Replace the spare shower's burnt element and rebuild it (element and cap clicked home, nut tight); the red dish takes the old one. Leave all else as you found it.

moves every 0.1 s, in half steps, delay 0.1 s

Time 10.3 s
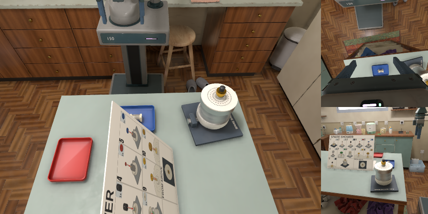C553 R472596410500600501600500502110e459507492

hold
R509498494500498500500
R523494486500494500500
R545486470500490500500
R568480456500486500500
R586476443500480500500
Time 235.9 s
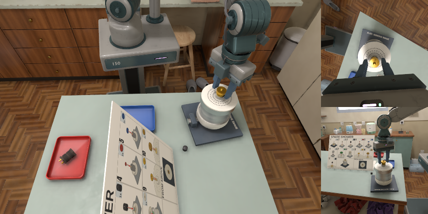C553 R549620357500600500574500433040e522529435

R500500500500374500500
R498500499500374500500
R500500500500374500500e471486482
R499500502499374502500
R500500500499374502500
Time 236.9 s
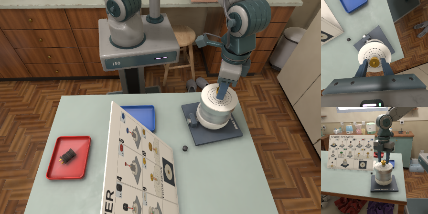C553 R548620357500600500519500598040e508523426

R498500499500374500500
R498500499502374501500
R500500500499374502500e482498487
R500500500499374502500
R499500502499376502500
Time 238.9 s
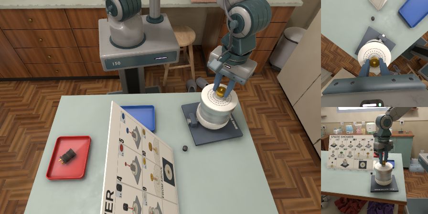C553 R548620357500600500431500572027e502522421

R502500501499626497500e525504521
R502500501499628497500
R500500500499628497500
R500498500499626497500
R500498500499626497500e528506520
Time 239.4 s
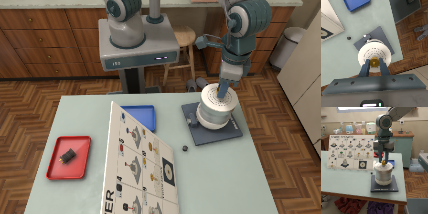C553 R548620357500600500545500589027e509523426

R500498500501626498500
R502498501501626498500
R502498501501626498500
R502498501501626498500e531514522
R502498501499626497500
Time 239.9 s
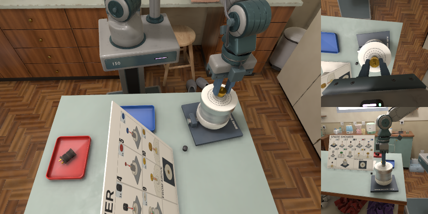C553 R548620357500600500599500510027e515525430

R502498501499626497500
R502498501499626497500
R502498501499626497500e537520521
R502498501499626497500
R502498501499626497500
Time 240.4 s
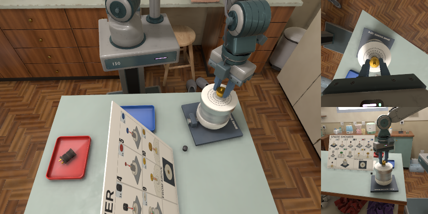C553 R548620357499600500553501415027e523530435

R502498501499626497500
R502498501499626497500e538532522
R502498501498612499500
R502498501500592500500
R502498501500556500500
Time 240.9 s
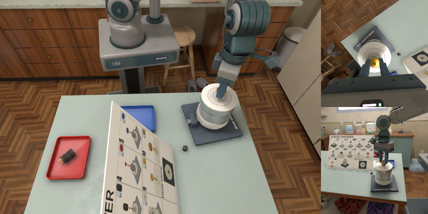C553 R548620357500600500453500412027e533537440

hold
R502498501498504499500
hold
hold
R500500500500500500500
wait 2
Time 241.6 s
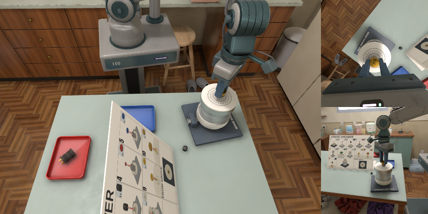C553 R548620357500600500438500422027e535539441

hold
R500500500500500500500
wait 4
R500500500500498500513
hold
hold
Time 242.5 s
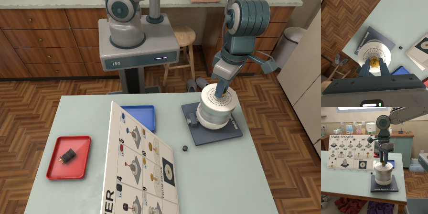C553 R548620357500600500437500422038e535539441

hold
R497500501500480500500
R499498502500448500500
R500498500500416500500
R500498500500392500500
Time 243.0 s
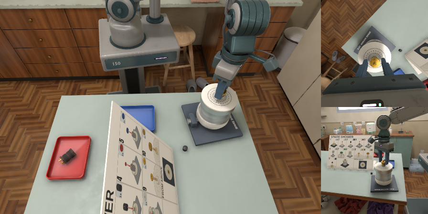C553 R548620357500600500451500413040e533537440

R500500500499380502500e467474484
R499500502499374502500
R500500500499374502500
R498500499500374500500
R498500499500374500500e468480480
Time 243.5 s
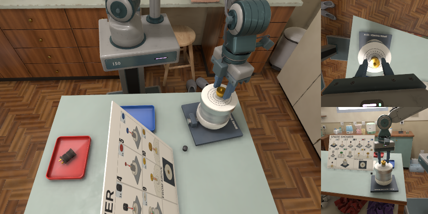C553 R549620357500600500550500413040e524530436

R500500500499374502500
R502500501499374502500
R500500500499374502500
R498498499501374503500
R500498500501374503500e474490481
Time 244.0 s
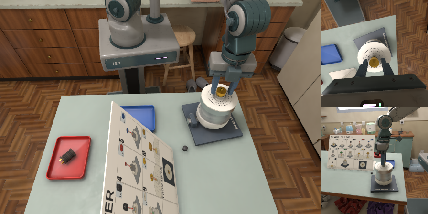C553 R549620357500600500600500506040e515525431

R500500500500374500500
R500500500500374500500
R497500501500374500500
R500500500499374502500e479496484
R500500500499374502500
